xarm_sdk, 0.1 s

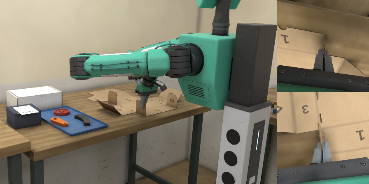R 651 -111 48, -49 1 -87, 0 100 1, 2. L 391 120 53, 26 0 -97, 0 100 0, 2. Base. Camera -840 1307 571, 71 -66 -25, -67 -74 5
right.set_servo_cartesian([651.5, -111.2, 48.3, 179.5, -29.4, -179.7])
right.set_gripper_position(17)
left.set_servo_cartesian([391.2, 120.2, 53.0, -179.8, 14.8, -179.9])
left.set_gripper_position(17)
base.move(0.0, 0.0, 0.0)

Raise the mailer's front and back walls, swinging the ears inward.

right.set_servo_cartesian([646.7, -112.0, 54.1, 179.7, -23.0, -179.8])
right.set_gripper_position(0)
left.set_servo_cartesian([398.1, 120.9, 58.1, -180.1, 7.6, -179.7])
left.set_gripper_position(0)
base.move(-0.2, 0.0, 0.0)
